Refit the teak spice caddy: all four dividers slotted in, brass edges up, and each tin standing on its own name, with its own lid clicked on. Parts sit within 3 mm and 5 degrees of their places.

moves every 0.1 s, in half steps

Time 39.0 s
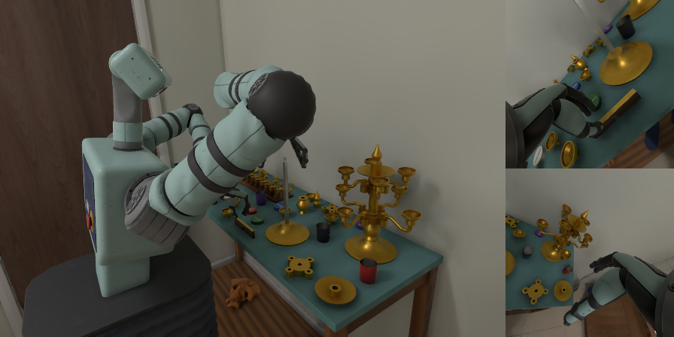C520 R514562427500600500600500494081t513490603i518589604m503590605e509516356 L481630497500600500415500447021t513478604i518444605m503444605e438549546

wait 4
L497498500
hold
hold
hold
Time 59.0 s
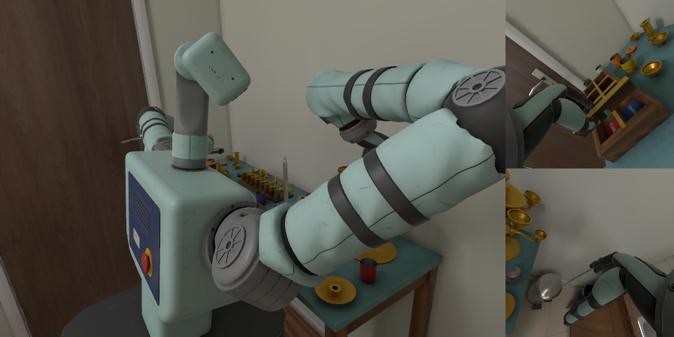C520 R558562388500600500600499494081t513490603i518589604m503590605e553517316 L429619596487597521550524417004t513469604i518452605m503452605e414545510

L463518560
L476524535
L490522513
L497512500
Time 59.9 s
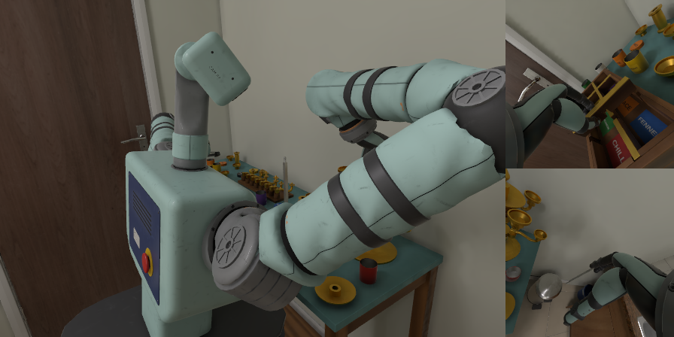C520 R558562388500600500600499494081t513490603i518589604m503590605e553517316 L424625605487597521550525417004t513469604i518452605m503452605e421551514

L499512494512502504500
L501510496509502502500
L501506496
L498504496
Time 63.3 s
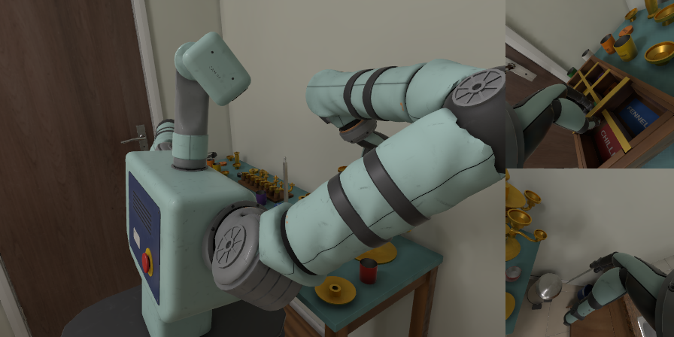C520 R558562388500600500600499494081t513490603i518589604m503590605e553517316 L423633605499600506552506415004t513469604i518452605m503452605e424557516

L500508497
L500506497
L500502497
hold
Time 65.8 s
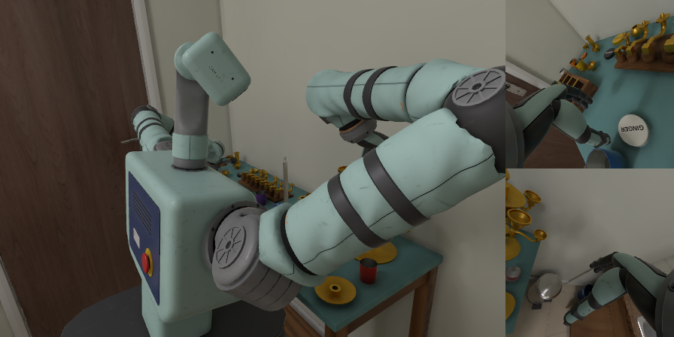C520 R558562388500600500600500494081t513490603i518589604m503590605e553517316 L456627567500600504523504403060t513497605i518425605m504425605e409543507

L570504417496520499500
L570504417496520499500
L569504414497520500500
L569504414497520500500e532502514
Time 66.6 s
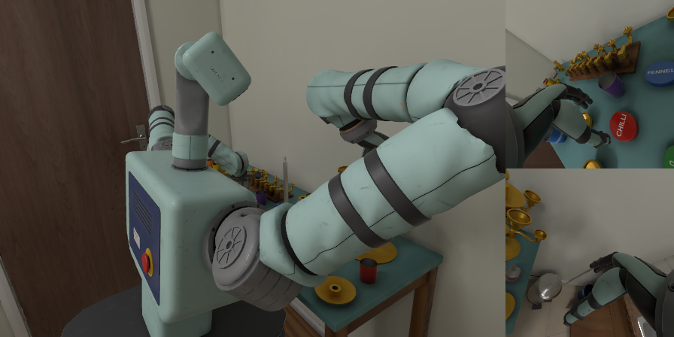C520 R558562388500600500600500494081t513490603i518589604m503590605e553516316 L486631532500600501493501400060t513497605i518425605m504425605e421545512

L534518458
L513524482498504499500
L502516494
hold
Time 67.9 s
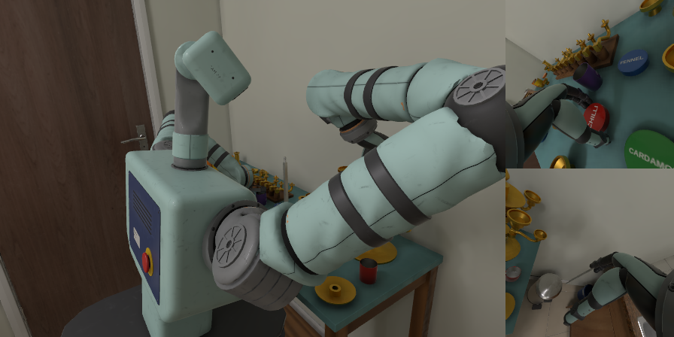C520 R558562388500600500600500494081t513490603i518589604m503590605e553516316 L489642529500600500490500400060t513497605i518425605m504425605e431550516

hold
hold
L500498497
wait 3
Lt500495500i499505500m500505500
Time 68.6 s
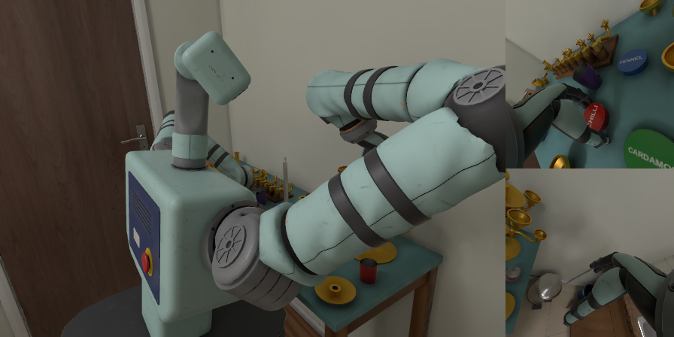C520 R558562388500600500600500494081t513490603i518589604m503590605e553516316 L489642529500600500490500400060t513497605i518425605m504425605e431550516

hold
Li500505500m500505500
Lt500496500i500505500m500505500
Lt500496500i500505500m500505500
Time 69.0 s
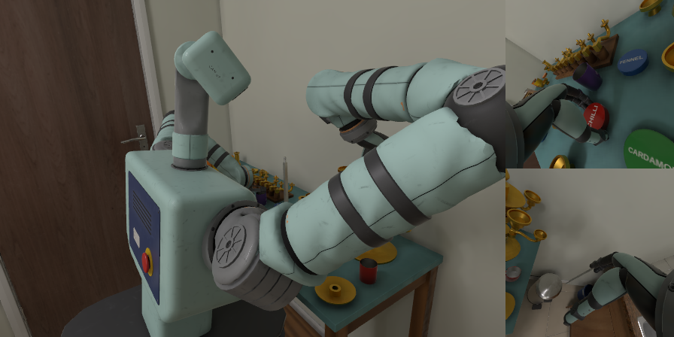C520 R558562388500600500600500494081t513490603i518589604m503590605e553516316 L489642529500600500490500400048t513492605i518431605m504431605e431550516

Lt500496500i500505500m500505500
Lt500501500i501500500m500505500
Lt500496500i500502500m500501500
Lt500487499i500507499m500503499
Lt501478497i499513498m500505499
L498486499t501477496i499514498m500507498
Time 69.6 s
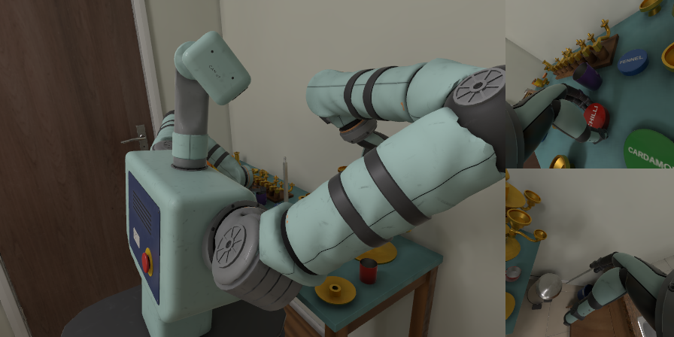C520 R558562388500600500600500494081t513490603i518589604m503590605e553516316 L489642529500600500490500400044t513490605i518434605m504433605e431550516

L500464497t502477495i499515497m500509498
L505438494i499516497
L512412484500502500500
L518398479503504500500
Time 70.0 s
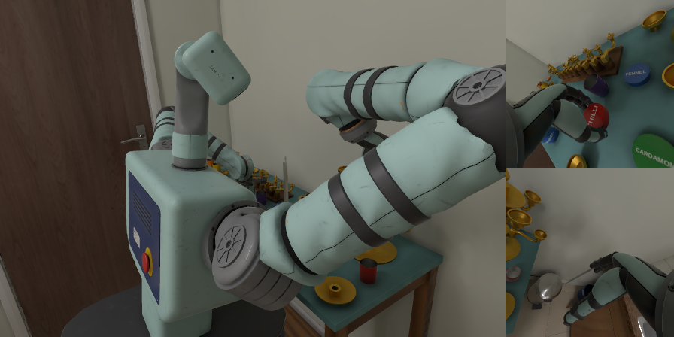C520 R558562388500600500600500494081t513490603i518589604m503590605e553516316 L490630528500600500490500401043t513489604i517434605m503434605e426545514

L521394478503504500500
L522392477503504500500
L522392477503506500500
L522392477
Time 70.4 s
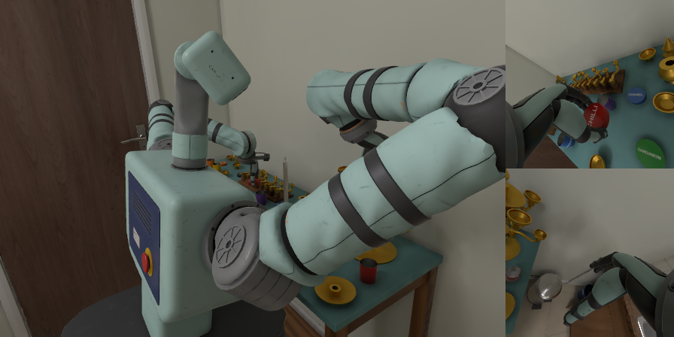C520 R558562388500600500600500494081t513490603i518589604m503590605e553516316 L495607523501600503486503401042t513489604i517434605m503434605e421540511

L522392477502504501500
L522392477504504501500
L522392477504504501500t500478496i500516497
L522392477503504500500e520468493
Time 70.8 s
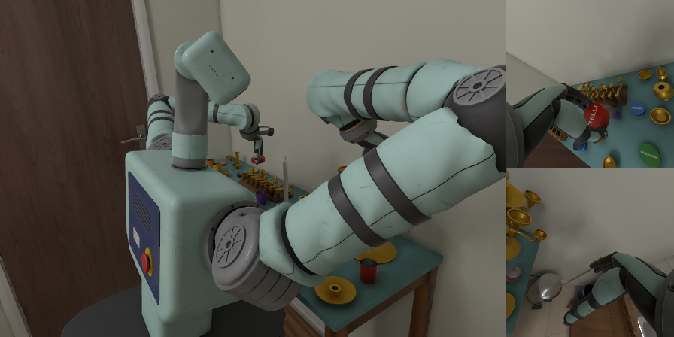C520 R558562388500600500600500494081t513490603i518589604m503590605e553516316 L500584518501600505483505402042t513489604i517434605m503434605e422535510

L522392474503506500500
L521392476
L522392477502504501500
L518406479503504500500
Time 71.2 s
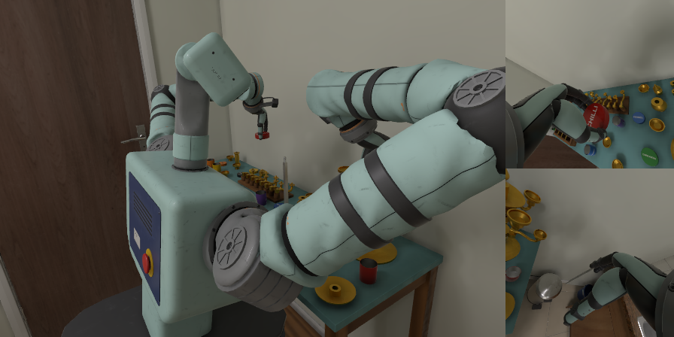C520 R558562387500600500600500494081t513490603i518589604m503590605e553517316 L504563514501600506480506402042t512489604i518434605m503434605e428527508

L513428482503504500500
L508454489
hold
L498494499
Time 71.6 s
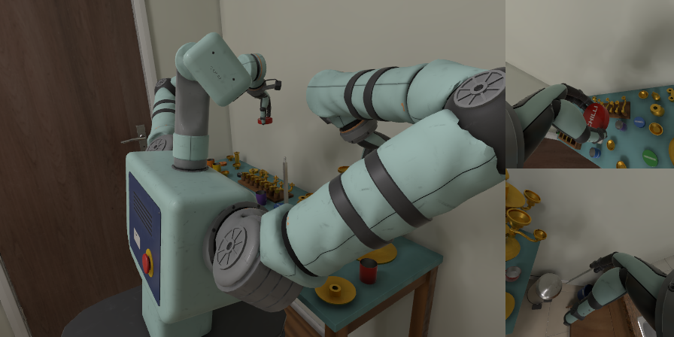C520 R558562387500600500600500494081t513490603i518589604m503590605e553517316 L508550511501600507478507403042t512489604i518434605m503434605e431523507

hold
hold
hold
Lt503477496i499515497
B499500494
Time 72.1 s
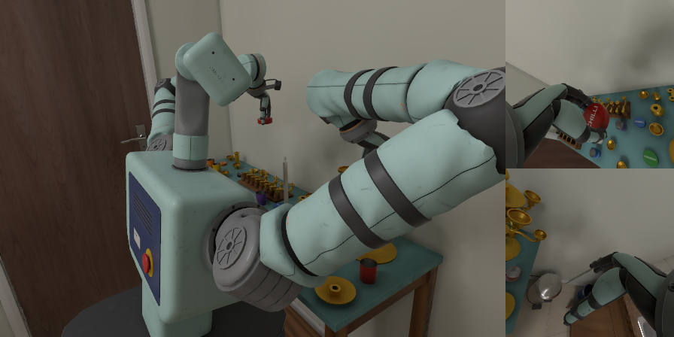C520 R558562387500600500600500494081t513490603i518589604m503590605e553517316 L507550511501600507478507403043t512489604i518434605m503434605e431523507

B497502484
L498496496 B495504473
B494505462
B492506453
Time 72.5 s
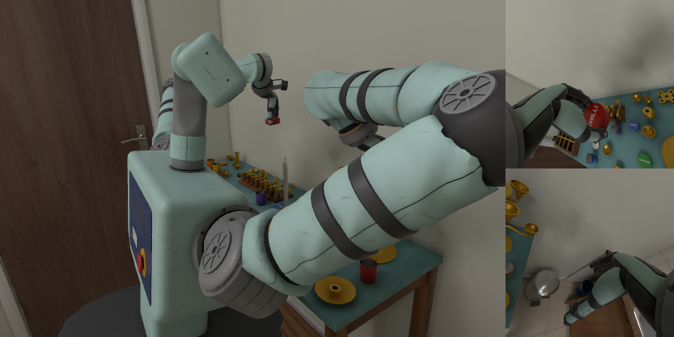C520 R556562380500600500599500487081t513490603i518589604m503590605e545517309 L515550507502600507470507405043t513489604i518434605m503434605e438523509

B490507444
B489508436
B488509430
B487509426
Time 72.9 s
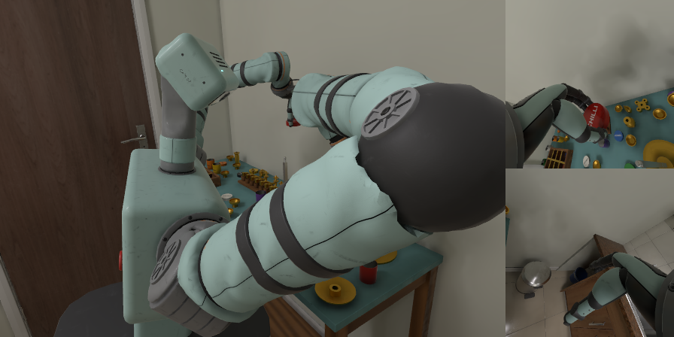C520 R548562361500600500595500468081t513490603i518589604m503590605e524517294 L532550494503600507453507412043t513489604i518434605m503434605e457523510

B487509424
B487510423
B487510423
B487510425
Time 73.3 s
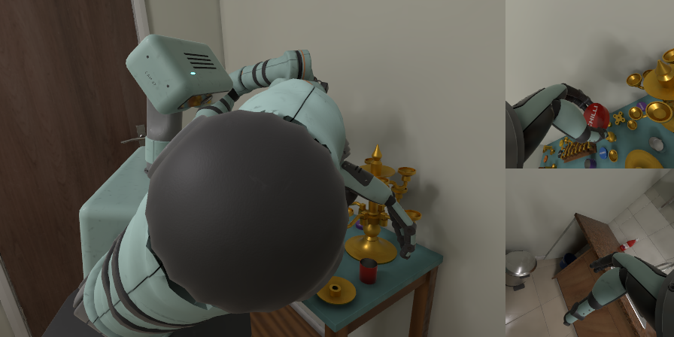C520 R534562341500600500585500447081t513490603i518589604m503590605e495517282 L549550474505600506433507426043t513489604i518434605m503434605e480523507

B488509430
B489508436
B490507443
B492506451
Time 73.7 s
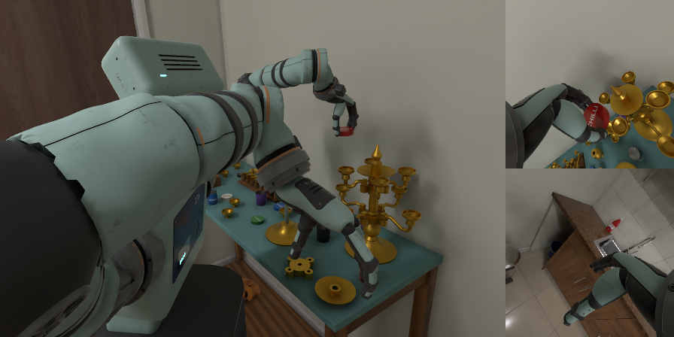C520 R518562328500600500572500431081t513490603i518589604m503590605e468517277 L559550455506600505420507440043t513489604i518434605m503434605e499523501

B493505461
B495504472
B497502483
Lt501477495 B499501493
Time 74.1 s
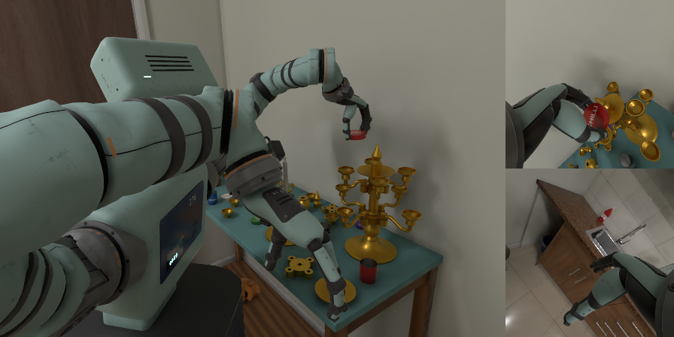C520 R510562322500600499566499425081t513490603i518589604m503590605e456517276 L563550445506600504415507448043t513489604i518434605m503434605e507523497

hold
hold
hold
hold
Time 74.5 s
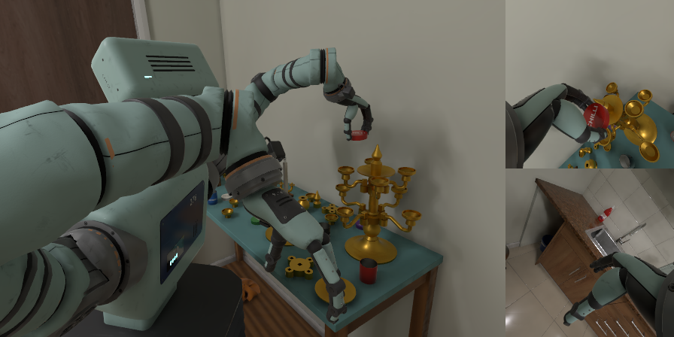C520 R510562322500600499566500425081t513490603i518589604m503590605e455517276 L563550445506600504415507448042t513489604i518434605m503434605e507523497

L485514494
L475536486501502498500
L466558479502504497500
L460574473502506497500
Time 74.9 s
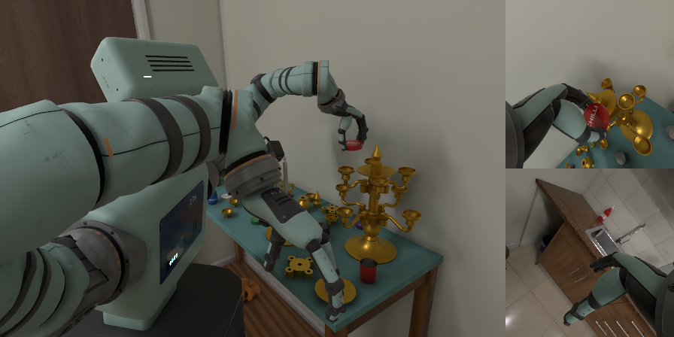C520 R510562322500600499566500425081t513490603i518589604m503590605e455517276 L559558442508600505414509450042t513489604i518434605m503434605e507525497

L466580469500506497500
L474584465500506497500
L487584460502506497500
L504582458502506497500
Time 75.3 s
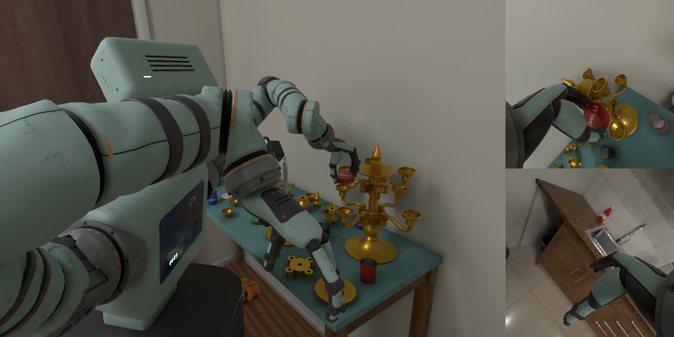C520 R510562322500600499566499425081t513490603i518589604m503590605e455517276 L554577435511599506412512454042t513489604i518434605m503434605e513527494

L520580457500506497500
L530578457500506497500
L532578461500506497500
L528582469500504497500
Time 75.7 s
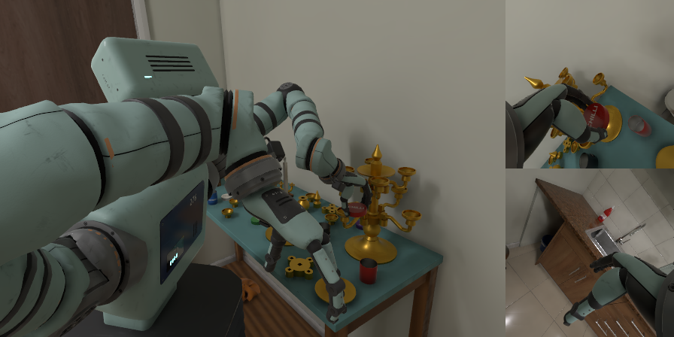C520 R510562322500600499566500425081t513490603i518589604m503590605e455517277 L560596426513599507411514457042t513489604i518434605m503434605e526532483

L521586478500502497500
L515590484500502497500
L508586489
L506578495
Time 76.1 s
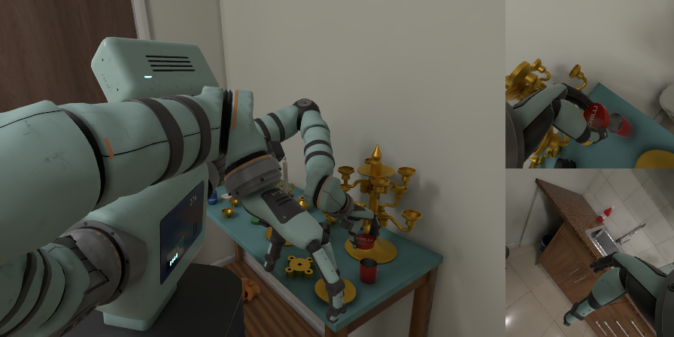C520 R510562322500600499566500425081t513490603i518589604m503590605e455517276 L564616421514599507410515459042t513489604i518434605m503434605e534544476

L503558500
L500536500
L499514502
L497502500
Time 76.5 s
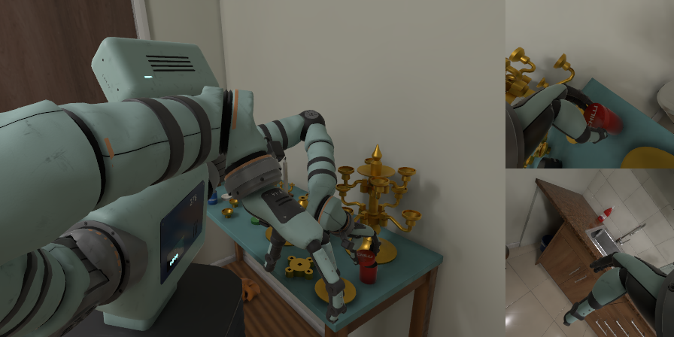C520 R510562322500600499566500425081t513490603i518589604m503590605e455517276 L564625421514599507410515459042t513489604i518434605m503434605e537550474

hold
hold
hold
L506504505498502499500
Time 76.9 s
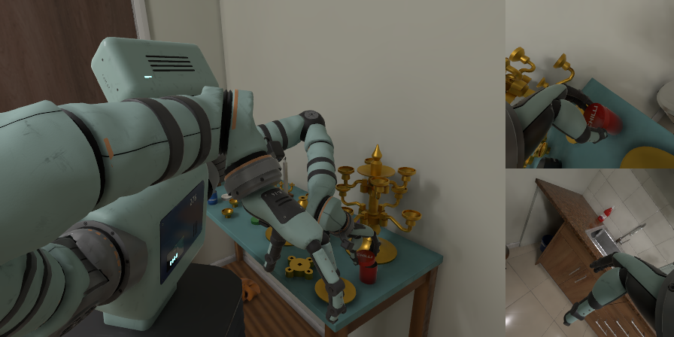C520 R510562322500600500566500425081t513490603i518589604m503590605e455517276 L565626421514599506410516459042t513489604i518434605m503434605e537550474

L511510508498502496500
L510510507
L508508506
L506508505t500477496
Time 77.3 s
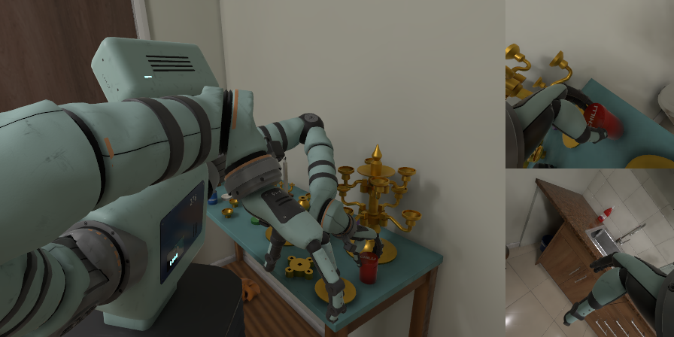C520 R510562322500600499566500425081t513490603i518589604m503590605e455517276 L567628423516599506410517459042t513489604i518434605m503434605e536552475

L506508505499500502500
L505508504494500511500
L503508502490500520500
L502514501491500518500
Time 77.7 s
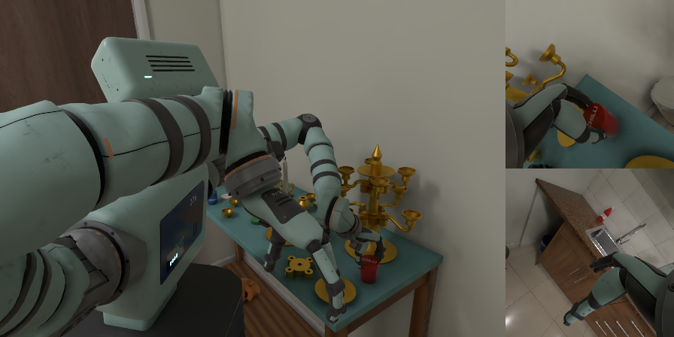C520 R510562322500600500566500425081t513490603i518589604m503590605e455517276 L568631423506600501409506459042t511489604i518435605m503434605e535553478

L500516500493500512500
L499512502497500508500
Lt504477496
L497510500499500502500
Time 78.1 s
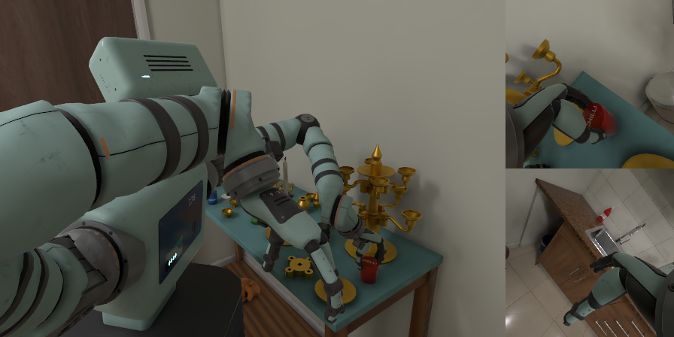C520 R510562322500600500566499425081t513490603i518589604m503590605e455517276 L569632423502600499409501459042t511489604i518435605m503434605e535554479

hold
L496508502
L499502502500500500500
L500494500501500498500
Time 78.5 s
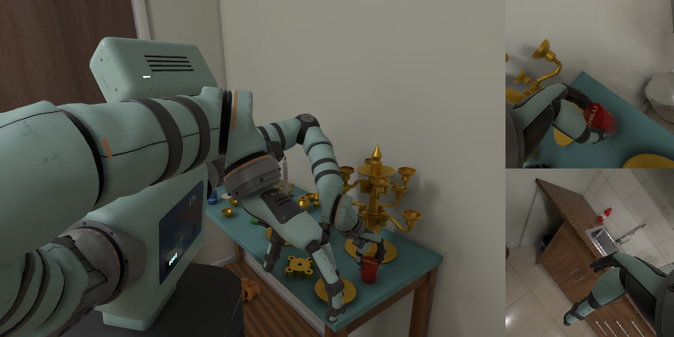C520 R510562322500600500566500425081t513490603i518589604m503590605e455517276 L569632423502600499409501459042t511489604i518435605m503434605e535553479

L498478499
L492460497
L475440486e496458492
L457428470e500454483
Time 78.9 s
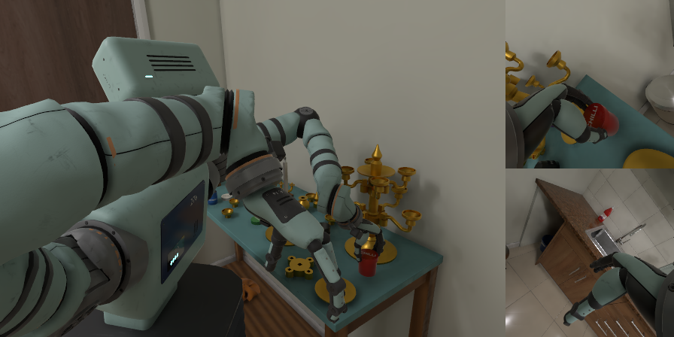C520 R510561322500600499566499425081t513490603i518589604m503590605e455517276 L566622421503600499409502459042t512489604i518435605m503435605e534548479

L443432460e506458469
L436444452e511456456
L433446450
L428450446500502503500e498414419
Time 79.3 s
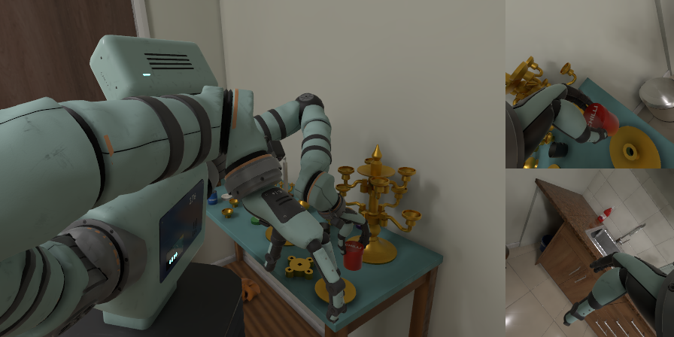C520 R510562322500600499566500425081t513490603i518589604m503590605e455516277 L552610410503600498409502459042t512489604i518435605m503435605e535538471

L432456451e464352381
L441456458e432336371
L451456466501498498500e425376394
L458466473e441426426
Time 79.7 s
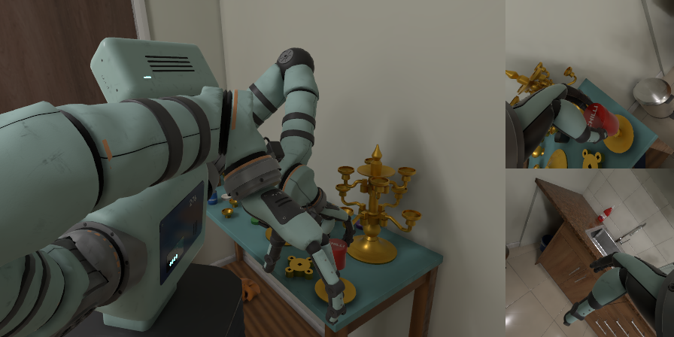C520 R510562322500600500566500425081t513490603i518589604m503590605e455517277 L541603402503600499409502460042t512490604i518435605m503435605e524508446

L470476483e462460457
L486488495
hold
hold
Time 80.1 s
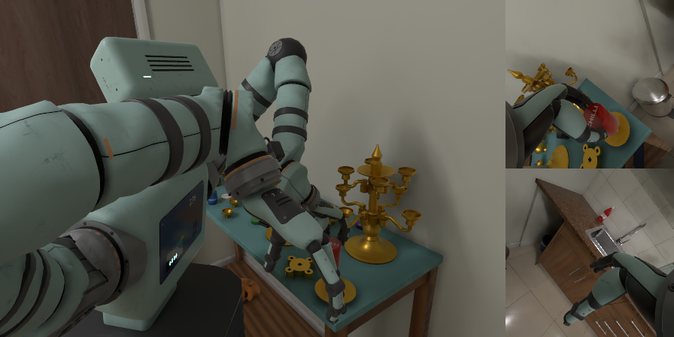C520 R510562322500600499566500425081t513490603i518589604m503590605e455517277 L537600400503600499409502459042t512490604i518435605m503435605e519503441

hold
L497496500
hold
B496505507
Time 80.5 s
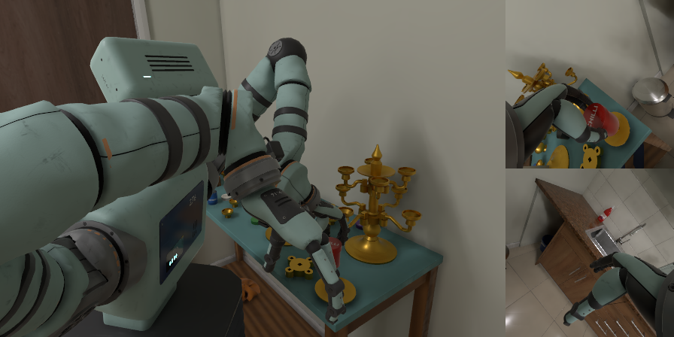C520 R510562322500600500566500425081t513490603i518589604m503590605e455517276 L537600400503600499409502459042t512490604i518435605m503435605e519503441

B489513522
B481521538
B474528551
B469534561
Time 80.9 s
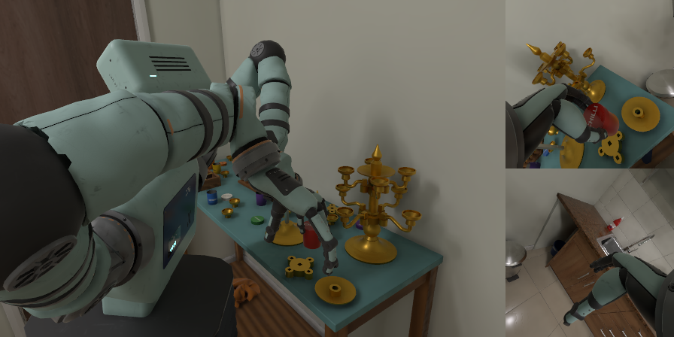C520 R512562345500600500575500434081t513490603i518589604m503590605e462516290 L529600425503600499415502448042t512490604i518435605m503435605e507503460

B467537566
B466537566
B469534562
B474529553
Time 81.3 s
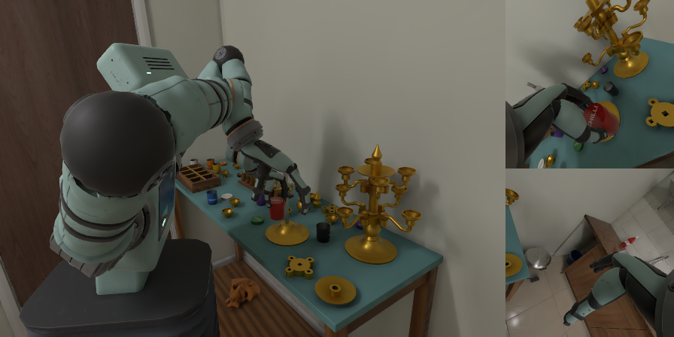C520 R508561379500600499586499449081t513490603i518589604m503590605e470517315 L509600461503600499426502433042t512490604i518435605m503435605e482503491

B480522539
B488513523
B496506511
B498509513
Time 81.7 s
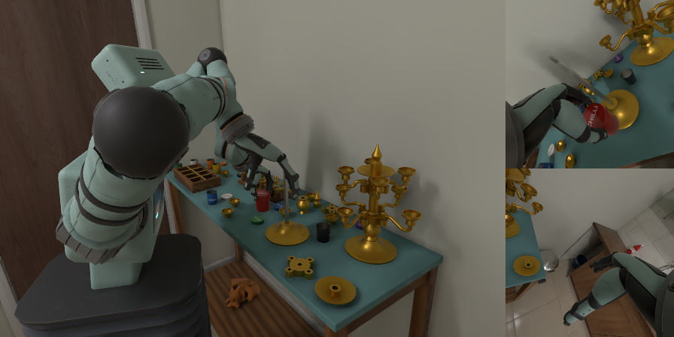C520 R506562390500600500589499455081t513490603i518589604m503590605e473517326 L501600472503600500431502428042t512490604i518435605m503435605e470503502

B496519527
B493529542
B491538555
B489544564
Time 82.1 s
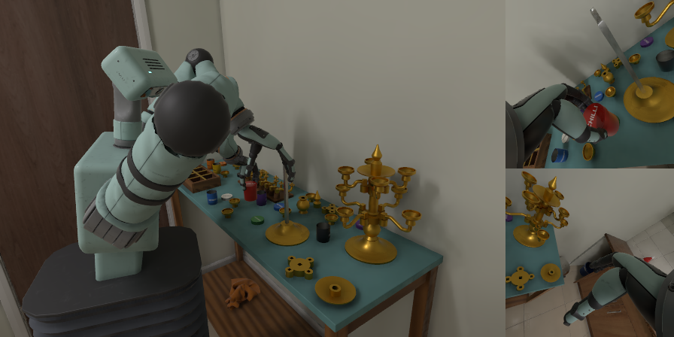C520 R504562417500600500595500468081t513490603i518589604m503590605e479516346 L488600498503600500442502419042t512490604i518435605m503435605e454503521

B488547567
B488546566
L502496491502500501500 B489542561
L500496493 B491535552
